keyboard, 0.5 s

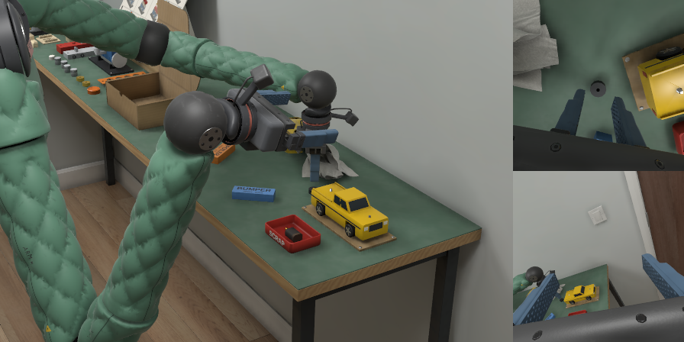R 76 493 1229, 77 20 61, 57 21 -79, 110. L 139 877 1831, 0 100 0, -6 0 -100, 36. Base. Camera 935, 0 43 90, 100 0 0

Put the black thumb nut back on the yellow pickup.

L> f28 q1
